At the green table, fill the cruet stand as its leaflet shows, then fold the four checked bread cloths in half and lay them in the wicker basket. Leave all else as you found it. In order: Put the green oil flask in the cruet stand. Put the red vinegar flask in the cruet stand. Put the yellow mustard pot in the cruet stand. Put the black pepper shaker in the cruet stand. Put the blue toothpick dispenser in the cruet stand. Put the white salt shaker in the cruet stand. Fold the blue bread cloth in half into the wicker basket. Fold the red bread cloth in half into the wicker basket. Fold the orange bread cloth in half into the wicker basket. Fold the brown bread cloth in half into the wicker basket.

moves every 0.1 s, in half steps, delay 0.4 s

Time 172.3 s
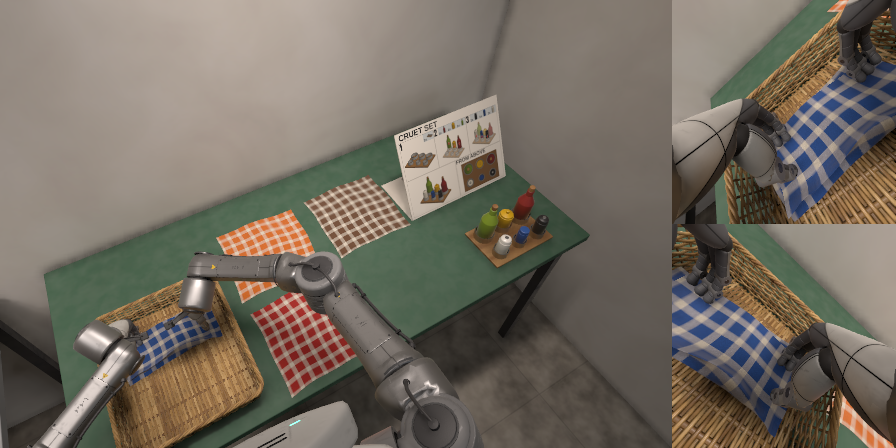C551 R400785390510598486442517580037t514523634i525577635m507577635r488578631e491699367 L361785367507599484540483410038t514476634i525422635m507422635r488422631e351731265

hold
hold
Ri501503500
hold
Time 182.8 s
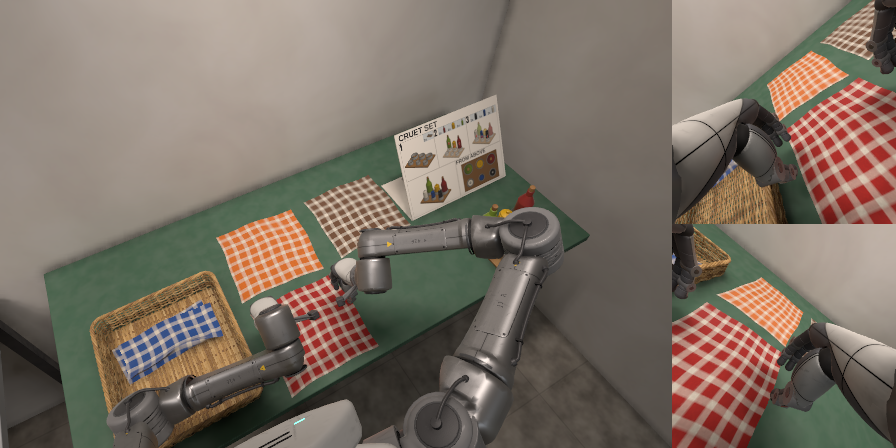C551 R501763399501600497450503587038t514523634i525577635m507577635r488578631e587666367 L457763373501600497549497413038t514476634i525422636m507422635r488422631e396739309

R499538498 L501540498
R499540498502500499500 L501540498
R499540498 L499540496e497510490
R501538498 L499538498501498498500e498508492
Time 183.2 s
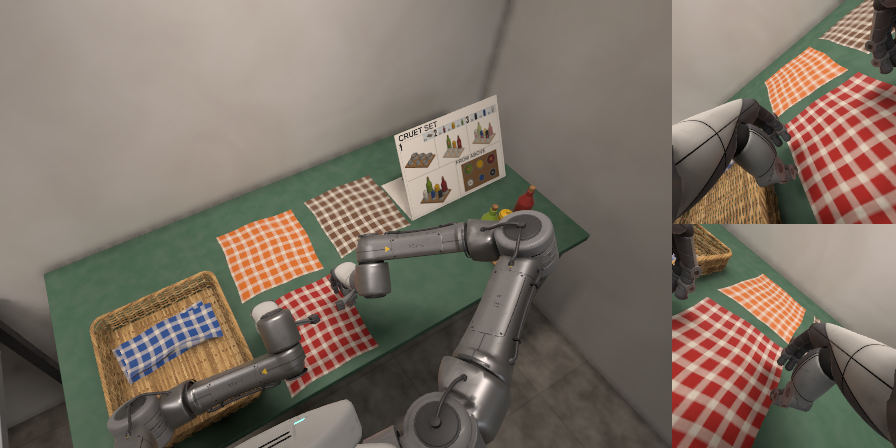C551 R501769399501600497450503587038t514523634i525577635m507577635r488578631e586671368 L457769373501600497549497413038t514476634i525422636m507422635r488422631e397742306

R499536498 L499536498
R499534498 L499534498
R499530498 L499530498
R499524498502502499500 L499524498
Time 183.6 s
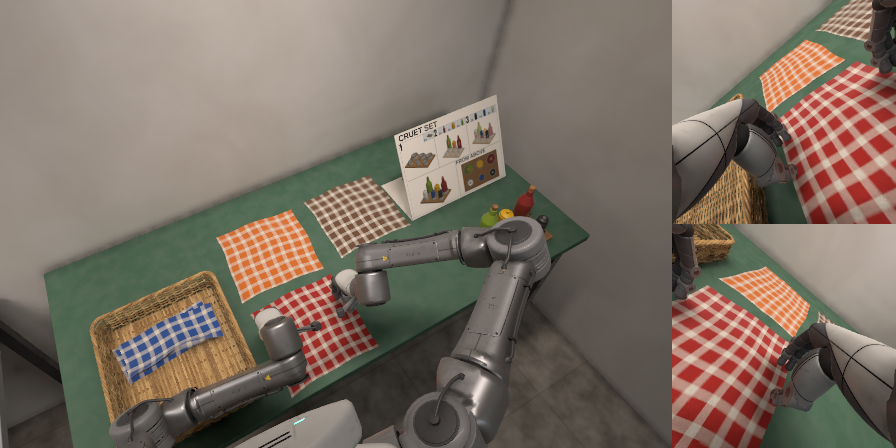C551 R501778399501600498450503587038t514523634i525577635m507577635r488578631e584677369 L457778373501600497550497413038t514476634i525422636m507422635r488422631e396744304

R499518498 L499518498
R499512498 L499512496
R499506496 L499506496
hold
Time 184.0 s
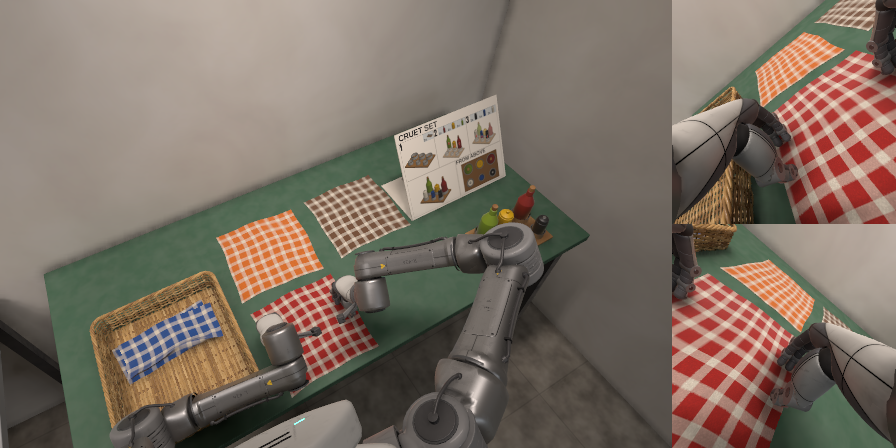C551 R501786399501600498450503587038t514523634i525577635m507577635r488578631e583682370 L457785373502600497550496414038t514476634i525422636m507422635r488422631e397747302

hold
L499498498
hold
R499500498 L499500498
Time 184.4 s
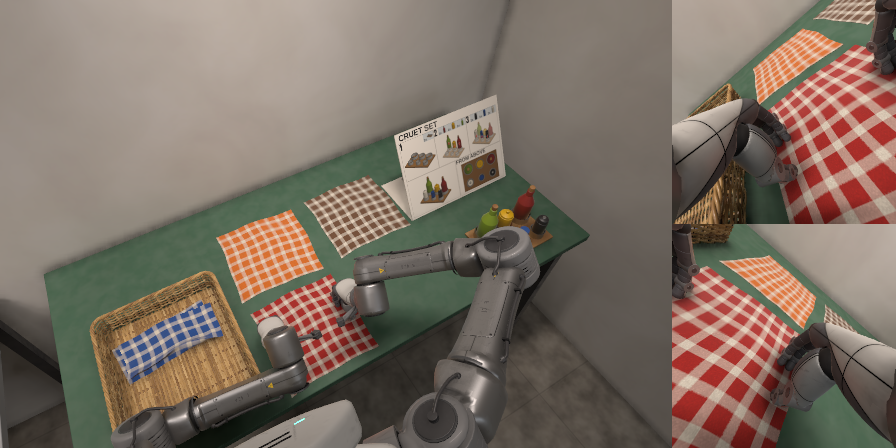C551 R502788399501600498451502587038t514523634i525577635m507577635r488578631e583684370 L457788373502600497550497414038t514476634i525422636m507422635r488422631e397747301

R499502498 L499504498
R499504498 L499506496
R499506498 L499506496
R499508498
Li500500499
R501506498m499501501
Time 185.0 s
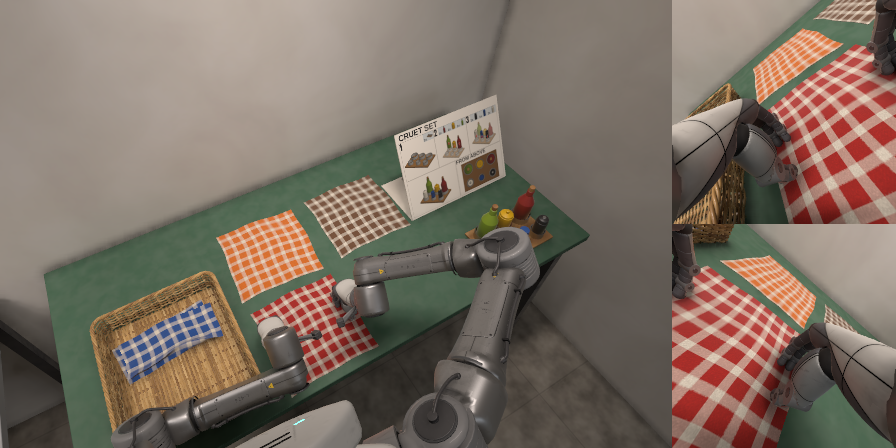C551 R501788399501600499451502587038t514523634i525577635m507577635r488578631e582684370 L457788373502600498550497414038t514476634i525422636m507422635r488422631e397747301

Rt500501500i500502501m499502501
L499504498
R501504496 Li500501501m500500501
Ri500503501
Rm500502501
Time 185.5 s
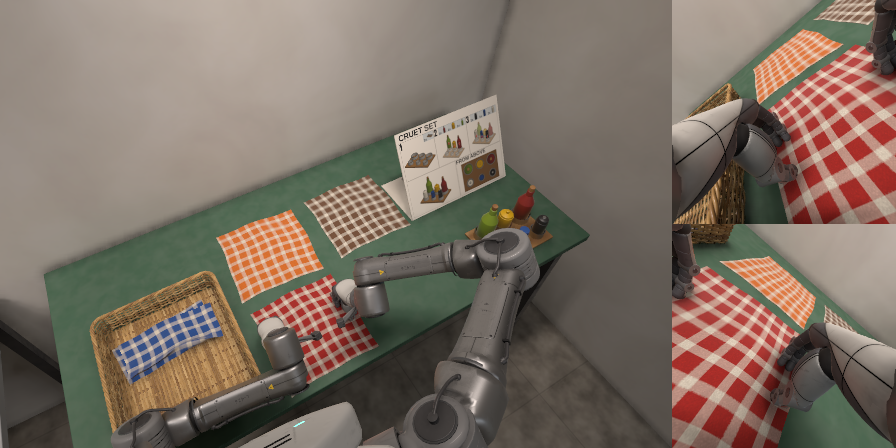C551 R501789399501600499451501587037t514524634i524576635m506577635r488578631e583684370 L457789373502600498550497414038t514476634i525422635m507422635r488422631e397747301

Ri501503501
hold
Rt500501500i501500500m501500501r500499500 Lt500498500i500502500m500501500r500501500
Rt500503500i500498500m500499500r500495500 Lt500496500r500504500
R501506496t500501500r500499500 L501504496t500499500i500501500r500501500
R502506493t500501500m500499500r500497500 L502504493t500499500r500503500
Rt500506498i500496499m500498499r500495500 L502504491t500494499i500504500m500502500r500504500
R504506491t500502500i500497500m500498500r500498500 L502504491t500498500i500503500r500502500
R504506491t500502500m500499500r500497500 L502506493i500503500m500501500r500502500
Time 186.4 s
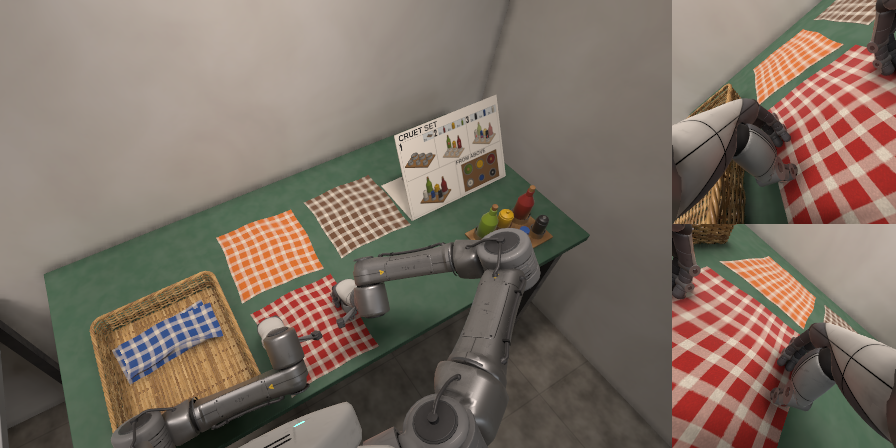C551 R501788399501600499451501587035t514525634i525576636m506576635r488576632e583684370 L457788373502600498550497414035t515474634i525423635m507423635r488424631e397747301

R504506491t500505499i500494499m500499500r500498500 L502506493t500495499i499507499m500502500r500502500
R504506491t500500501i500499499m500498500r500498500 L504504491t500499500i500503499m500502500r500502500
R503506489t500499500i500497499 Lt500498500i500503499m500505500
R505506488t500501500i500494499m500499500r500499500 L504504491t500498500i500506499m500501500r500501500
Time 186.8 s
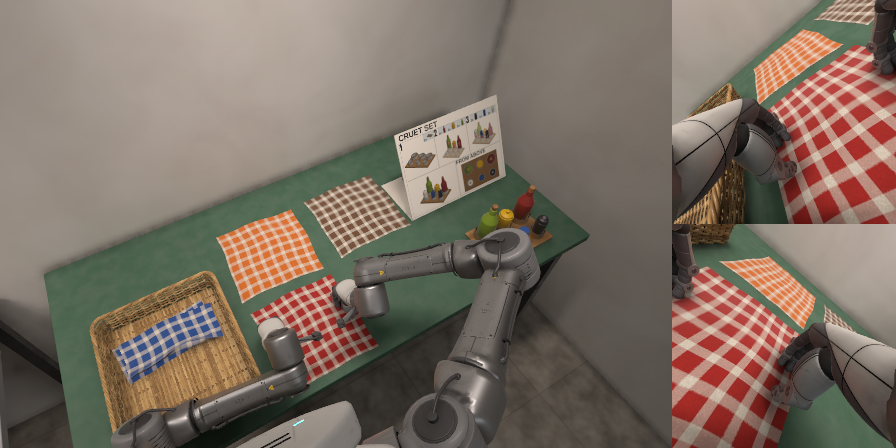C551 R501788399501600499451501587031t515529633i525577636m506575635r488572632e583684370 L457788373502600498550498414032t515471634i525421636m506424635r488427631e397748301

Rt500499500i500499500 Lt500501500i500501500
R504506491t501503500i500499500m500497500r500498500 Lt500498500m500503500r500503500
R503506489t500503501m500496501r500498500 L502504493t499500500i500503500m500501500r500499500
R504506491i500499499m500495500r500497500 L504504491t500495499i499506499m500502499r500499500
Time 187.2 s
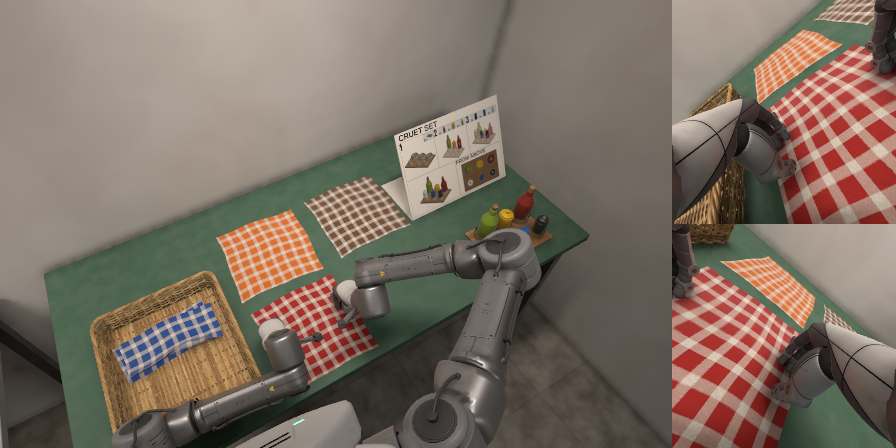C551 R502788398501600499451501587031t515529634i525580635m506573635r488571632e584684369 L458788372502600498551498414030t515469634i525419636m506428635r488429631e398748300

R504506491t501503500i500499500m500495500 Lt500500501i500502499m500502500r500502500
R504506491t500503499i500497499m500497499r500501500 L502504493t500497500m500505500r500505500
R506506490t501509497i499494499m500495498 L502504491i500501500m500504501r500505500
R505508488t501514496i499490499m500493498 L504502491t500499500i499500500m500501500r501500500
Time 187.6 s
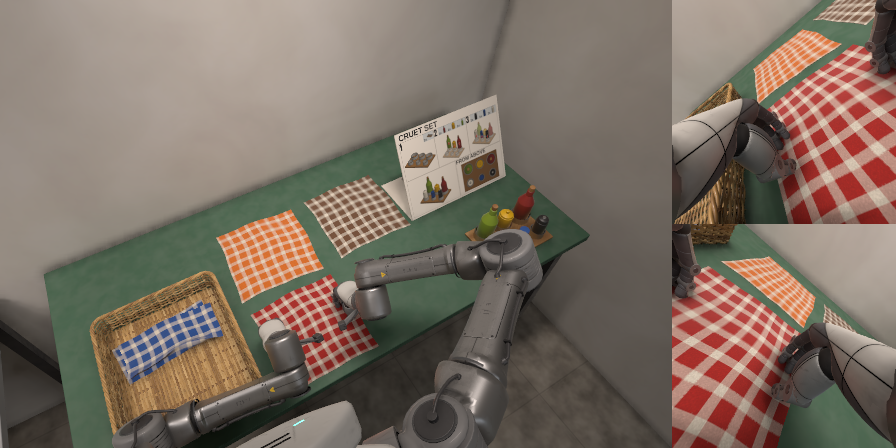C551 R502788398501600499451501587029t515532634i525583636m506571636r488569632e584684369 L458788372502600498550498414029t516468634i525417636m506429635r489430631e398748300

Rt501514495i499491499m500493498 Lt500496499i499504500r500496500
R499498498500500500500t499494502i500501501m500500501r500497500 L498498499500500500500t501491497i499509499m500501499
Rt498491503m500500501r500496500 Lt501486495i499513498m500503498
Rt498492503i501500500m500501501r500499500 Lt501488496
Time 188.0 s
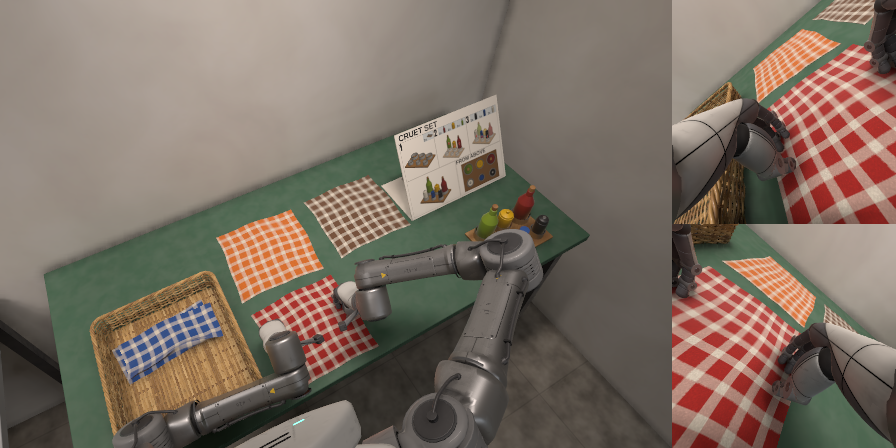C551 R503789397501600499451501587020t517538633i525579635m506570635r488569632e584685369 L459788371502600498550498414025t516465634i525415635m506433635r489434631e398749300

Rt500506498i500496499m500497499 Lt500493498m500503499
Rt501514495i500491498m500496498r500501500 Lt499497499r500501500
Rt501514496 Lt497513505i501497502m500498502r500502500
Rt500508497m500497499 Lt498512505i501500502m500499502r500505500
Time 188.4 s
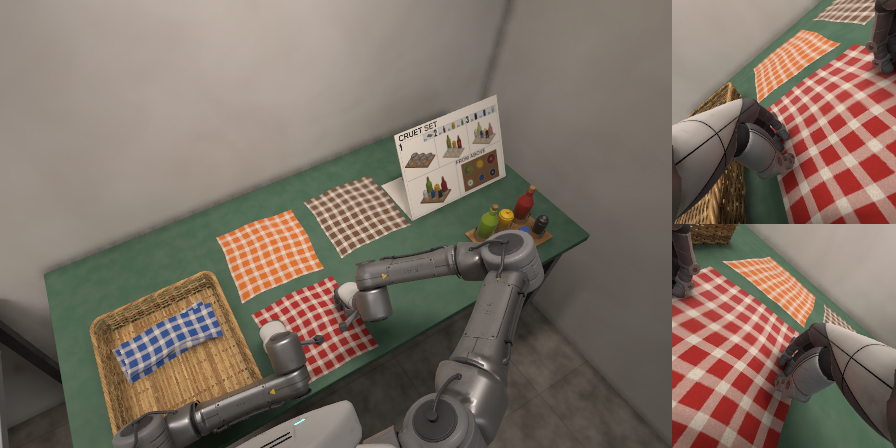C551 R503788397501600499451501587018t517538633i524577635m506567635r488566632e585685369 L459788371502600498550498414010t518455631i524424634m506435634r489430631e398749300

Rt498488505i500503502m500502502r500498500 Lt498511504i501504502
Ri500501502 Li500509500
Lt500498500i500501500r500502500
Rt499495501i500497501 Lt501491498i500503499m500503499r500502500
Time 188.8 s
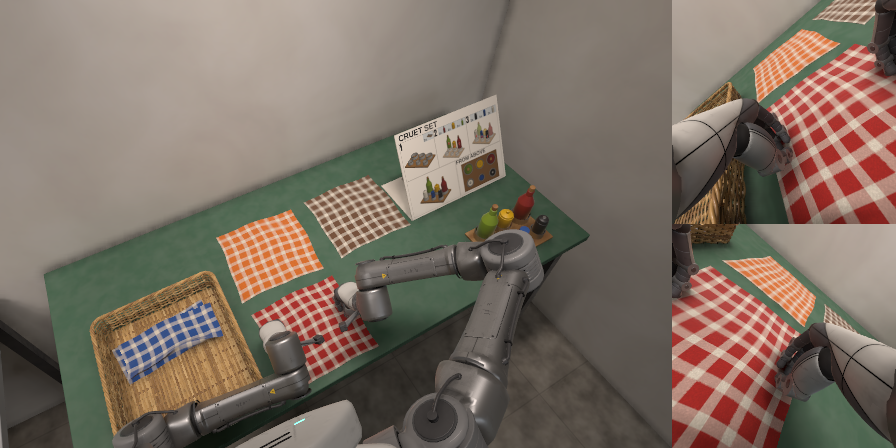C551 R503789397501600499451501587000t519550630i524569633m506563633r488567632e584685369 L459788371502600498550497414011t518457632i524424635m506435634r489431631e398749300

Ri501496500 Lt500501500i500505500m500500499r500500499
Rt500502500i500497500 Lm500499500r500499500
Rt500499500i500496500 Lm500498501r500499500
Ri500496500
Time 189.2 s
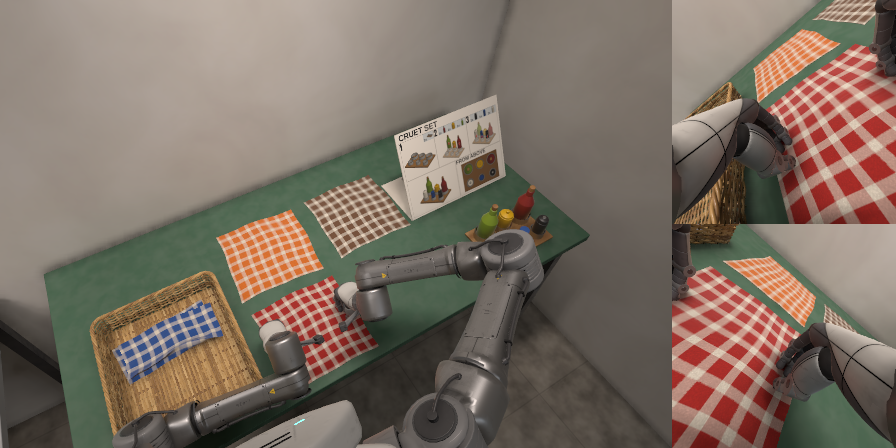C551 R503788397501600499451501587013t516538635i524570635m506565635r488565632e584684369 L459788371502600498550497414013t516462634i525430636m506435635r489435631e398749300

Ri500495499
hold
R499496496i500496499 L499494498
R499490498i500498499m500501500r500501500 L499488498i500499500r500499500
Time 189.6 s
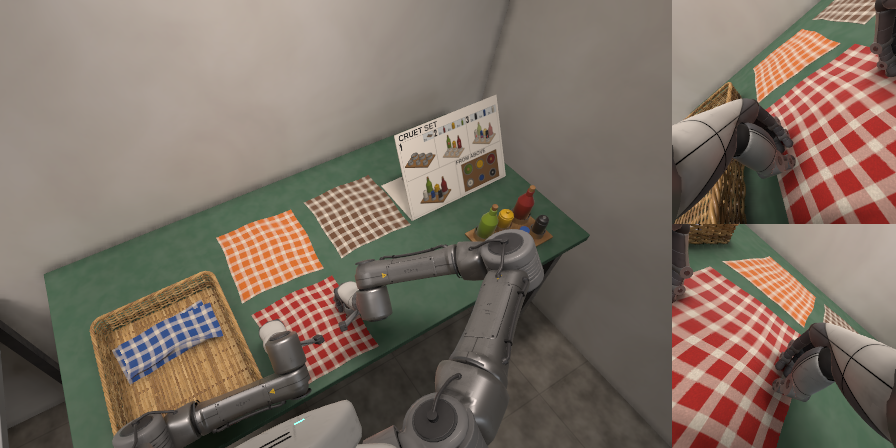C551 R503788397501600499451501587012t516537635i525568636m506565635r488565632e584684369 L459788371502600498550497414012t516464634i525435636m506435635r489435631e398749300

R498488501t499496500i500504500m500504500r500504500 L498488501t499504500i500496500m500496500r500496500
R496492501498500499500t499494500i500508500m500507500r500507500 L497494505t499506500i500493500m500493500r500493500
R497496503i500508501 L496498507498500499500t499506500
R495498505498498499500 L494498508
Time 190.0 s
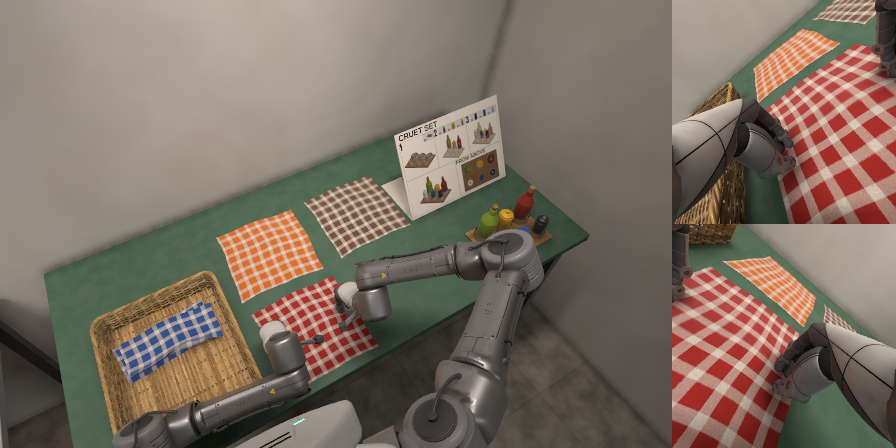C551 R503788397501600499451501587012t516536635i525563635m506565635r488565632e585684369 L459788371502600498550497414012t516464634i525436636m506435636r489435631e398748300

R495498505495498497500 L494498508498500499500
R495496504 L495498505
R498500501 L497500503
R499504498 L498504501500502500500
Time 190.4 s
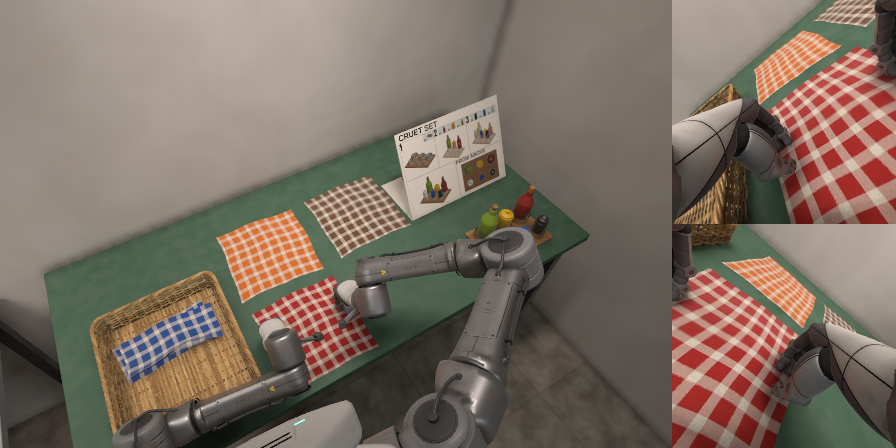C551 R502787398502600498450503587024t515531635i525570635m506571635r488572632e584683370 L458787372502600497550496414025t515470634i525429636m506428636r489428631e398748301

R499506498 L499506498
R499506498 L499506496500500500500
L497504497
R499502496i500501500
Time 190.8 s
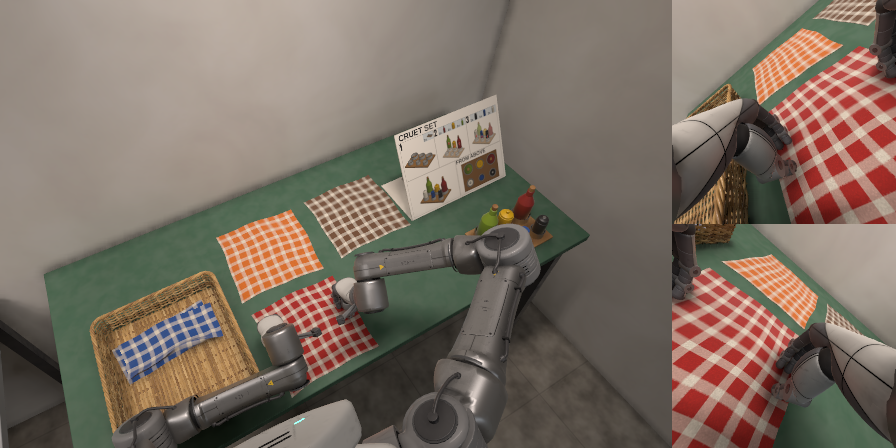C551 R502787399503600496450505586025t515530634i525571636m506572635r488572632e582682370 L457787374503600496550495414026t515470634i525429636m506428636r489428631e398747301

hold
L499500498
hold
hold
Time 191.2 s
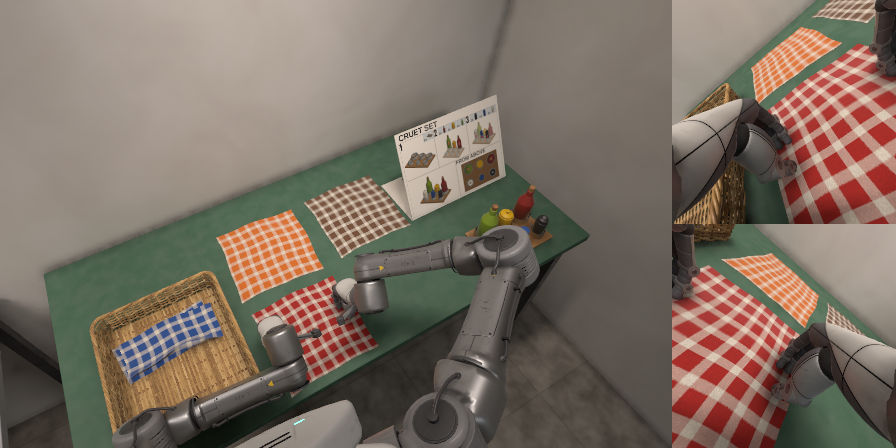C551 R502788399502600496450505586025t515530634i525571635m506572635r488572632e582683370 L457788374503600496550495413026t515470634i525429636m507428636r489428631e398748301

R499504496 L499502498
Ri500502500 Lm500500499
Li500499500
hold
R499504496
R502504493 L500502494m500500501
R504504491 L502502491
R505504488498500499500i500502501m500500501 L503502489
R504504486 L505502488
R506504484 L505504488
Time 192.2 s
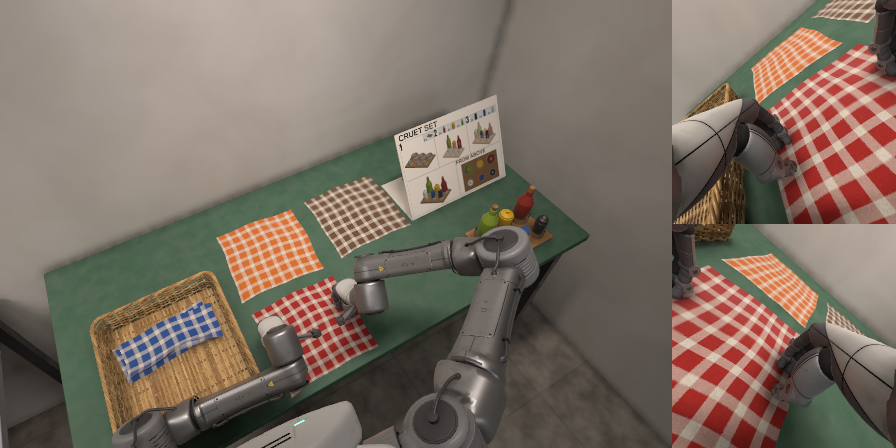C551 R502788399502600496450504586025t515530634i525571635m506572635r488572632e582683370 L457788374503600496550495413026t515471634i525429635m506428635r489428631e398748301

R506506484m500496500 L506504486
R508506483i500497500 L506502486i500505499
R508504483m501495499 L506502486i500507499
R508504483i500496500m501494499 L506502486i500508499
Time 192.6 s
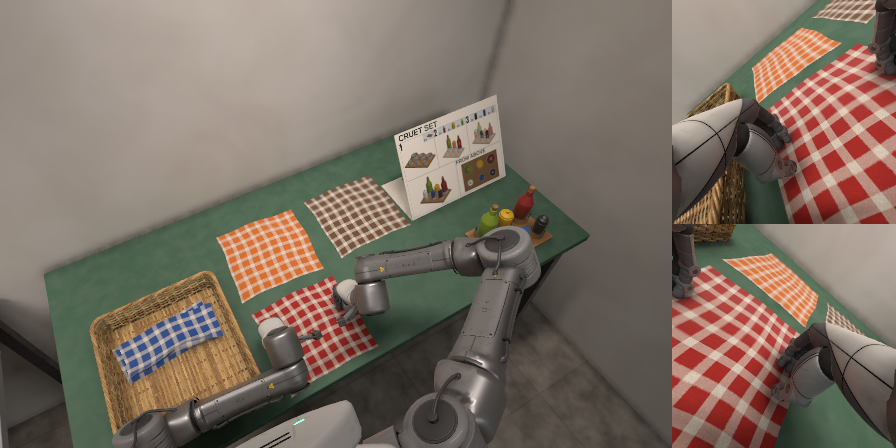C551 R502788398502600496450505586029t515530634i525575636m506575636r488572632e583683370 L458788372502600496550496414028t515471634i525425636m507428636r489428631e398748300

R506504486m500493499 L506502486i500507499
R506504486i500497499m500496499 L505502488
R506504486i500495498m499501500 L505502488i499504499
Ri500494498m500503500 Li499500500
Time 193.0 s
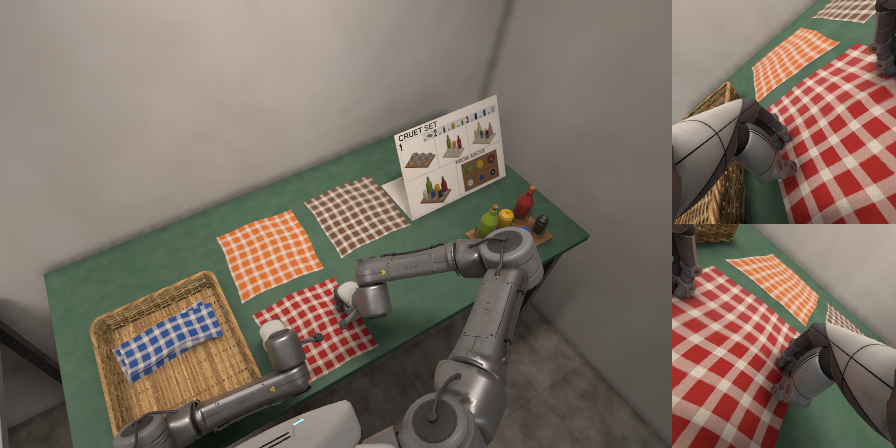C551 R503788396502600496450505586027t515530635i525573636m507574636r488572632e584683369 L459788371502600496550496414027t515471634i525426636m507428636r489428631e399749299

Ri500494498 Li500497500m500503499
Ri500499500 Li500496501m500504499
R501504496i500501501 Lm500504499
Rm499501501 Lm500504500
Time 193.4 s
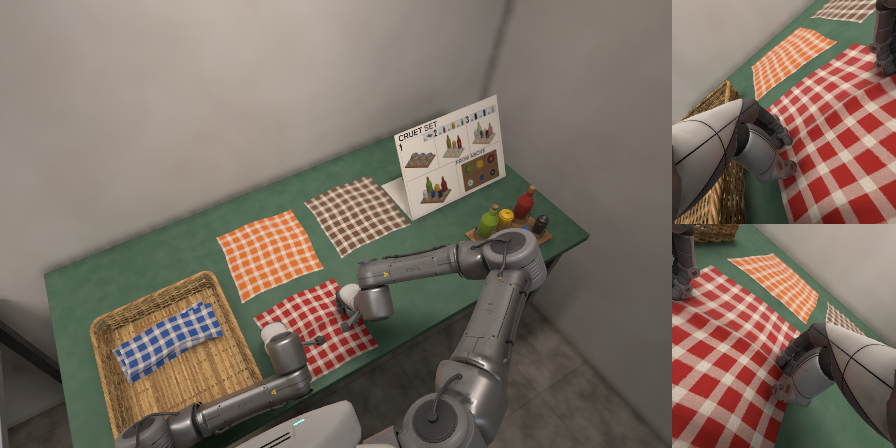C551 R504788394502600496450505586025t515530635i525573636m507570635r488572632e585683369 L460788369502600496550496414025t515471634i525432635m507425636r489428631e399750299

R501502496
L499502496m500501500
Ri500501500 Lm500499500
Lm500498500
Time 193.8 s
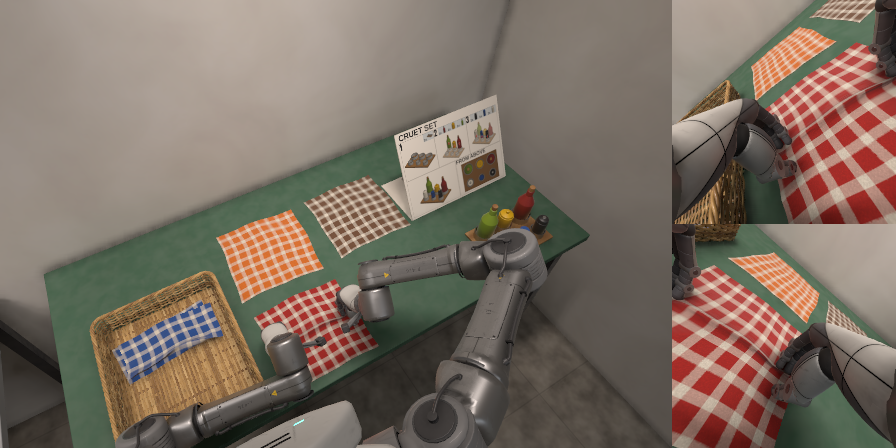C551 R505788394503600496450505586025t515530635i525570635m507572635r488572632e585683369 L460788369502600496550495413026t515471634i525429635m507428635r489428631e399750299

Li501499500
R501498498i500502500 L499496496
R501490498 L499488498i501498500
R498488501498500499500t499496500i499505500m501504500r500503500 L495486505498500499500t499503500i500495500m500496500r500496500
R495490504497500497500i500504500r500504500 L491490513495500497500i499496500
R493494506495502497500i500502500 L486496516495500495500
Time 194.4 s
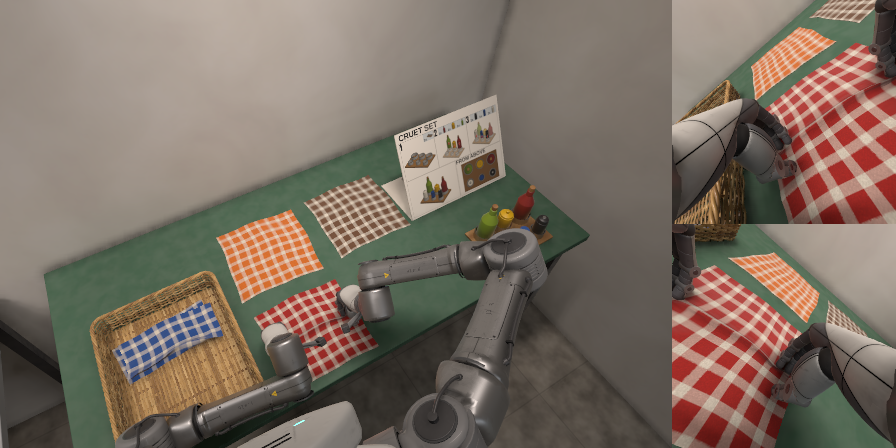C551 R505788394503600495450505586026t515530635i525572635m506572635r488572632e585683369 L460788368503600496550495413026t515471634i525428635m507428635r489428631e399750299

R492496508493502496500m500501500 L485496519493500496500t500502500
R493498506 L489500513495500497500
R496502501 L495502505
R501506498 L499506498
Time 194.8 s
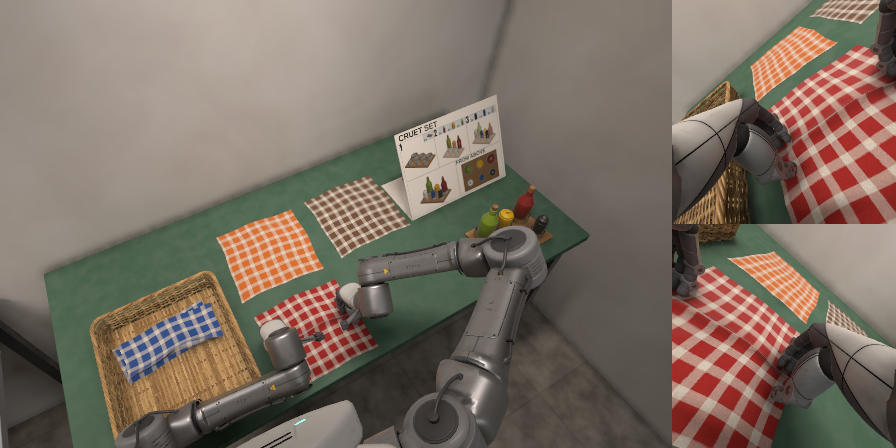C551 R504787395504600493450508586034t515526635i525576635m507576636r488576632e584681369 L459786371505600493550492414033t515473635i525424635m507425635r489424631e399749300

R501506498 L499506496
L499504496
hold
L499500498
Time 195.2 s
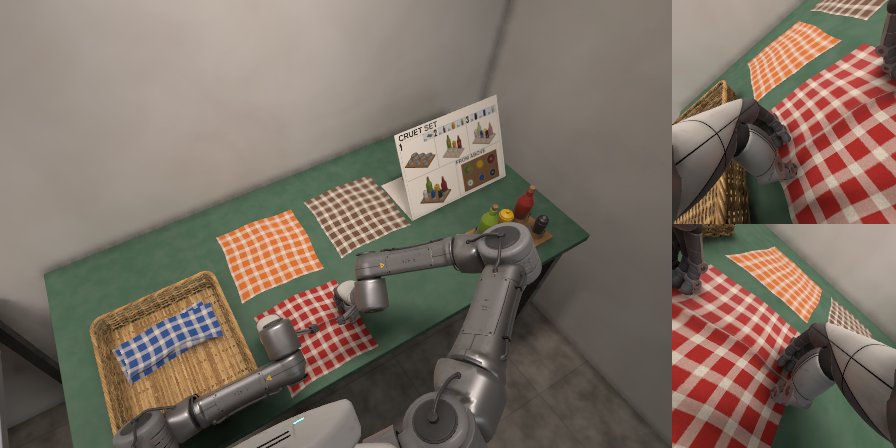C551 R504787396505599491451511586034t514526635i525575635m507576636r488576632e583681370 L458787373506599491550489414034t514474635i525424635m507425635r489424631e398748301

hold
Ri500501500
R499502496 L499502498i501500500
hold
L499504496i501500500
R499504498
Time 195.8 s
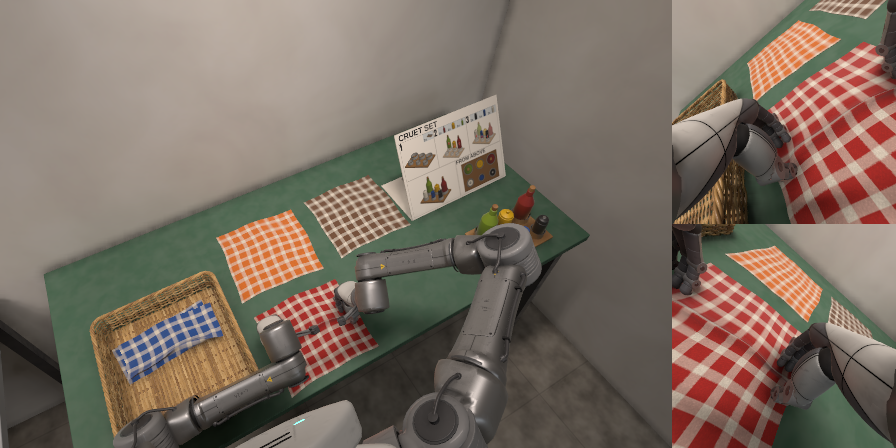C551 R504788396505599491451511586033t514526635i525575635m507576635r488576632e582681370 L458788373506599491550489414034t514474635i525424635m507425635r489424631e398748300

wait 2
R501504496i501502501 L501504496
R502504493 L504504493i500500501m500499501
R502504491i501503501m499501501 L506502490
R502504491 L505502488
R504504491 L505504488i500503500
R504504491m500499500 L507504488m500501499
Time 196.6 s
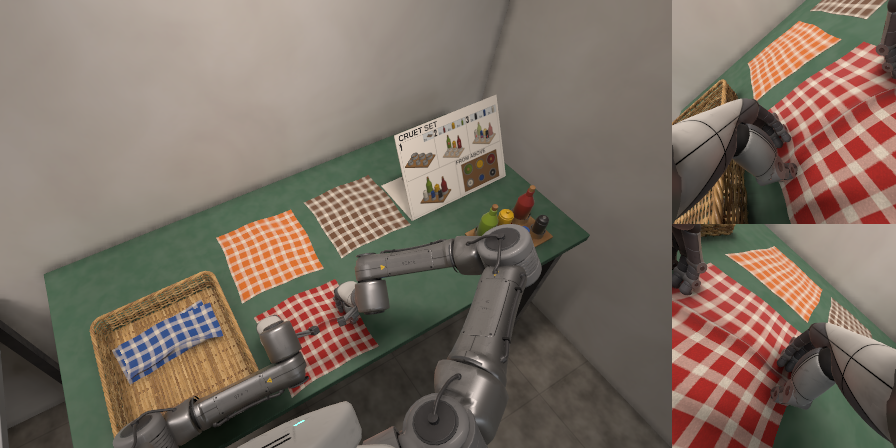C551 R504788396505599491451510586033t514526635i525575635m507575635r488576632e582682370 L458788373505599491550490414034t514474635i525424635m507424635r489424631e398748300

R504504491 L506502486i500506499
R503504489 L506502486i499508499
R503504489i500499500m500497500 L505502488i499507499
R503504489i500497500m500499500 L505500488i499506499
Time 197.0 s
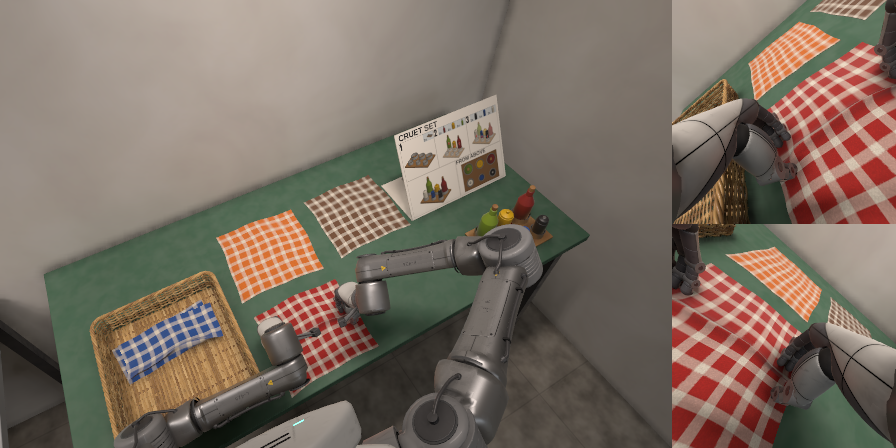C551 R504788395505600492451510587035t514526635i525577636m506578636r488576632e583682370 L458788371505600492550490414037t514475635i525419637m507424636r489424631e399749300

R503504489i500495500 L505500488
R503504489i499494499 L503500489
Ri499492499 L502500491i500501499
Ri499491499 Li500500499
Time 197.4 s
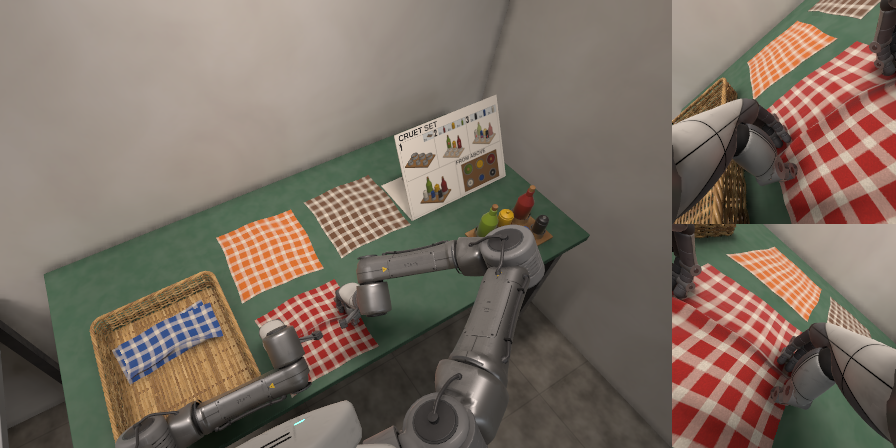C551 R505788394505600492451510587036t514526635i525581636m506575636r488576632e584682369 L460788369506599491550489414033t514475635i525426636m507424635r489424631e399750299

Ri499492499 Li501498500
Li501496501
hold
R500502494i500497499
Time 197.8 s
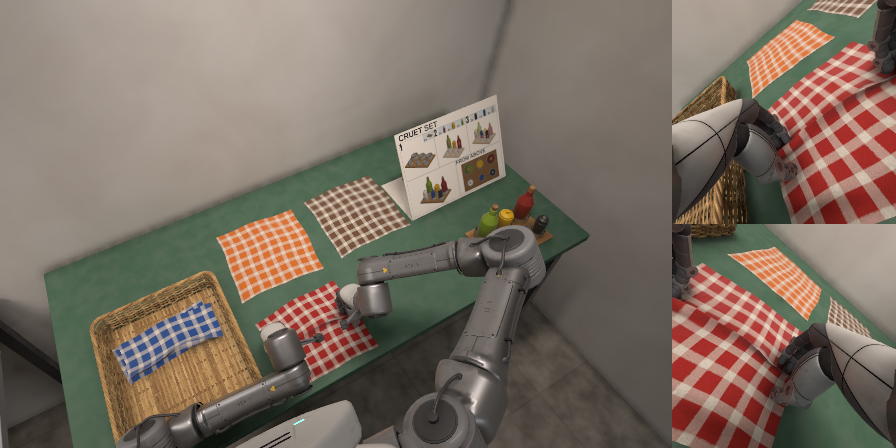C551 R505788394505600492451510587034t514526635i525578636m506575636r488576632e584682369 L460788368506599491550489414032t514475635i524428634m507424635r489424631e400751298

Ri500501500 L499500498m499501501
Ri501504501m500499500 Li500497501
Rt500502500i501502501m500498500r500498500 Lt500498499i500500501m500502500r500501500
R499502496500500500500t500503499m500499500r500496500 Lt500497500i500501500m500501500r500504500
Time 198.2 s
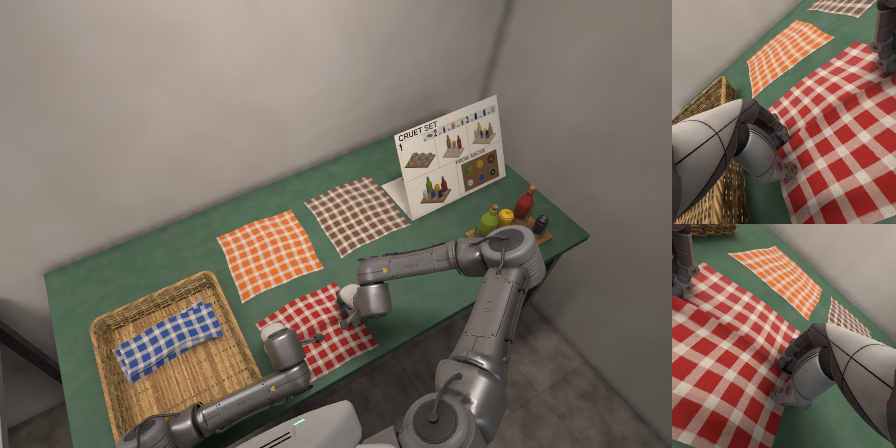C551 R505788393505599491451510587032t514526635i524571635m506577636r488576632e584682369 L460788368506599491550489414033t514475635i525426635m507424635r489424631e400751298

Rt501508498i500497499m500498499r500493500 L498502499502500501500t501492499i500503499m500502499r500507500
R497502497502500501500t500503500i500498500m500497500r500498500 L498502501t500498500i500502500m500503500r500502500
R498502499t500502500i500497500m500495500r500498500 L498500501502500501500t500498500i500503500m500501500r500503500
R498500499502498501500t500500501 L498500499503500503500t500495498i499506499m500502499r500503500
R498500499502498501500t500502500i500498500m500495500r500497500 L498500499503500503500t500499500i500502500m500502500r500502500
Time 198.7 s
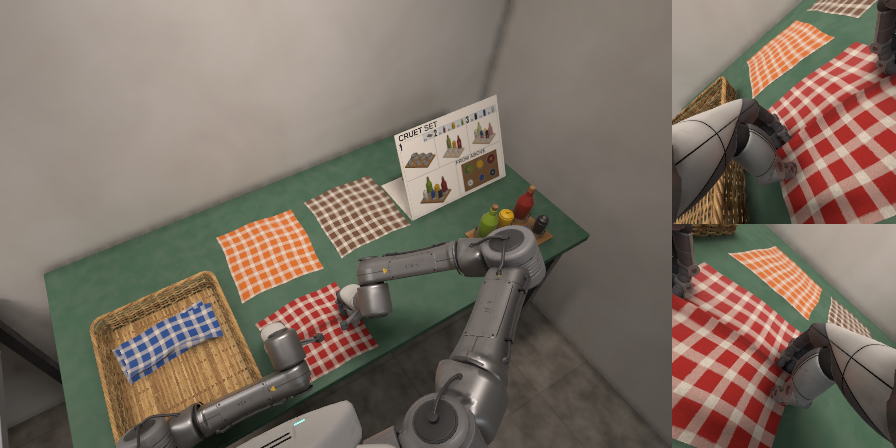C551 R505788393505600492451510587029t515529634i525572635m506576635r488573632e584682369 L460788368505600492550490414029t515471634i525426635m506425635r489427631e400750298

R497500497502500501500t500501500m500499500r500496500 L498500501502500501500t500501500i500501500r500502500
R498500499502500501500t500506498i500496499m500498499r500494500 L498498501504500501500t500499500i500501500m500500501r500502500
R498500499503500503500t500502500i500498500m500498500r500498500 Lt500502500i500500501m500500501r500501500
R498500499503500503500t499500500i499500500m500500501r500498500 L498498501502500501500t500498500i500503500m500503500r500503500
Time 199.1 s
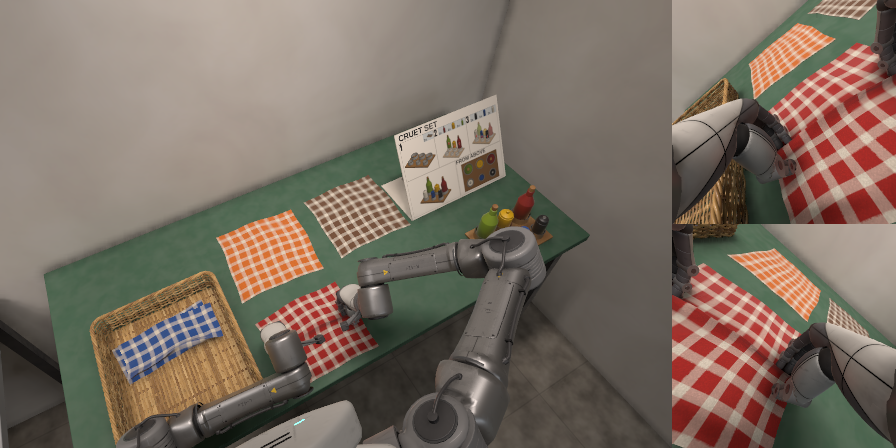C551 R505788394504600494450507586023t515531634i525569635m506571635r488570632e585682369 L460788368503600494550493414021t516467633i525431635m506428634r489431631e400750298

R498500499504500501500t500503500i500498500m500499500r500499500 L498500501503500503500t500498501i500504500m500505500
R498500499504500501500t500500501i500499500m500499500r500498500 L498500501505500503500i500505500m500505500r500503500
R498500501t500503500i501497500m500496500r500498500 Lt500497501m500505500r500502500
R498498501502500501500t500503501i500497501r500497500 L496498499502500501500t501496500i500504500m500505500r500503500
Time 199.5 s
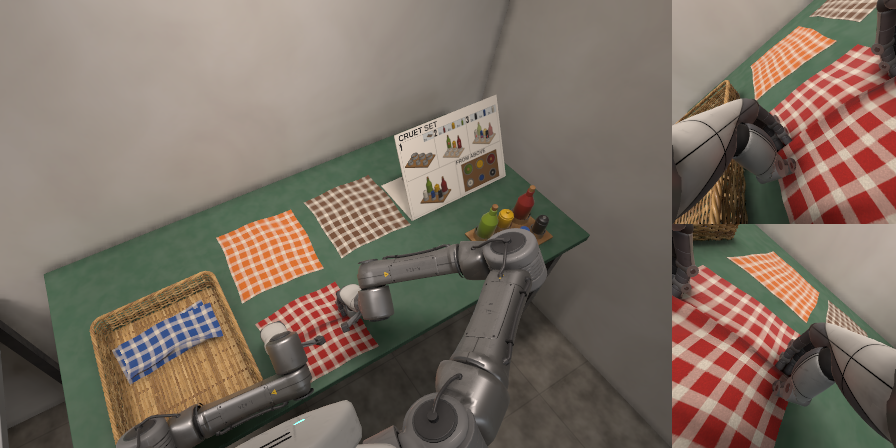C551 R505788394502600496450505587017t516534634i525567635m506569635r488566632e586683368 L460788369502600496550495413021t516468633i525432636m506429636r489433631e399750298

R498498501502500501500t501504500i500497500m500496500 L498498501502500501500t501495500m500505500r500503500
R498500499502500501500t501504500i500496500m500495500r500497500 L498500501505500503500t501494498i500504499m500502499r500505500
R498500499504498501500t501505500i500495500r500494500 Lt501488496i499507497m500503498r500506500
R498500499505498503500m500496500 L498498499504500501500t502483494i498511496m500504498r500506500
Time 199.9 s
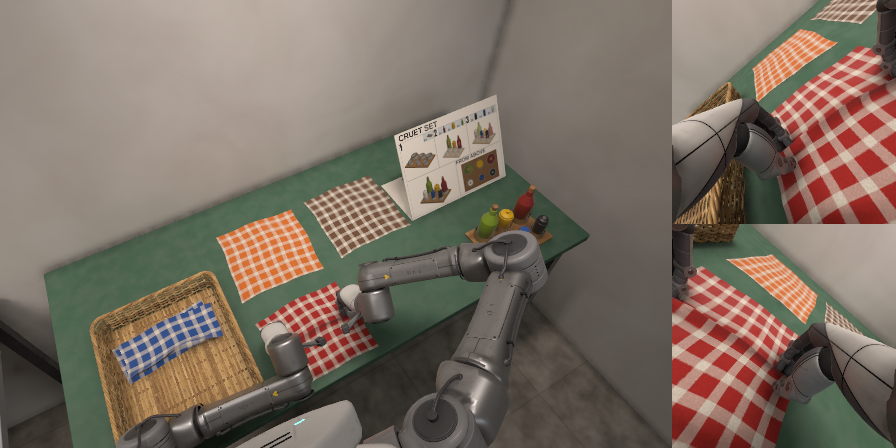C551 R504788395501600498450503587014t516536634i525565635m506566635r488564632e586684368 L460788370501600498550498413014t516465635i525436636m506435636r489436631e399750298

R498500501502500501500t501506500i500495500m500495500r500494500 Lt501487495
Rt500502499i500494500r500494499 Lt500489496i499507498
Rm500495500 L498500501t500489496
Ri500494499m500495500r500496500 Lt501489496
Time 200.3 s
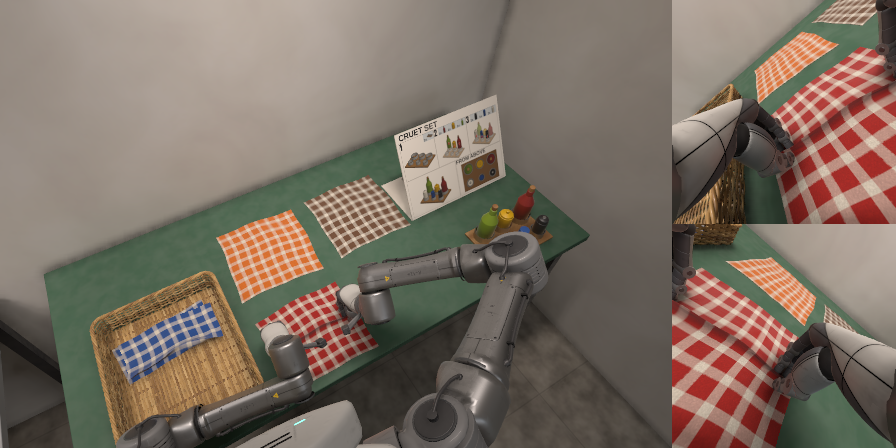C551 R504788395500600501449499586005t516538635i525559636m506561635r488558632e587685368 L459788370499600501550501413000t518456632i524442634m506439634r489442632e399750298

Rm500495500 Lt501488496i499507497m500503499
Rt501505499i500498499m500499500r500499500 Lt501488496
Rt501512497i498495498m500499498 Lt501488496i499508497
Rt502519495i497492497m500497498 Lt501489496
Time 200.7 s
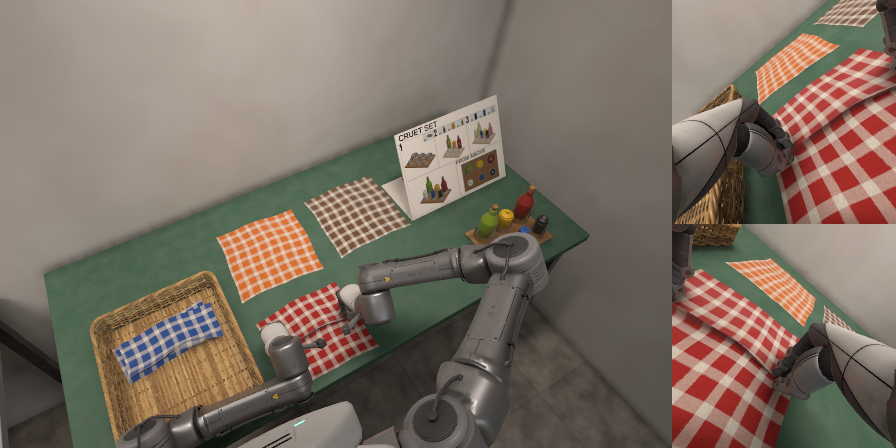C551 R504788395500600500450500586001t516537635i525554636m506556635r488552631e586685368 L459788370499600501550501413000t518456632i524442635m506440634r489444631e399750298

Rt502522493i497490496m500495497 Lt501489495r500501500
Rt502520493i497489496 Lt501488495m500504498
Rt502520492 Lt501488495
Rt502520493 Lt501488496
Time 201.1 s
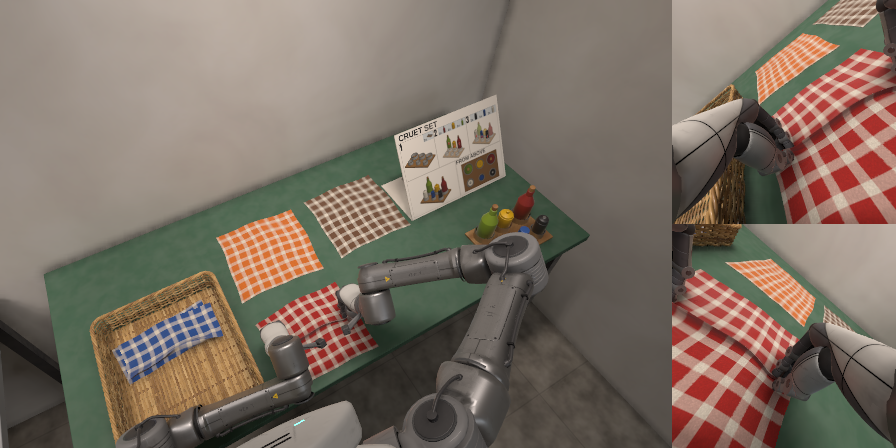C551 R504788395500600501450500586000t516538635i525553635m506555635r488551631e586685368 L459788370499600501550501413000t518456633i525441635m506440635r489444631e399750298

Rt502520493i498489496 Lt501488496
Rt502520493 Lt501488496
Rt502520493 Lt501488496
Rt502520493m499494498 Lt501488496
Rt502520493 Lt501488496
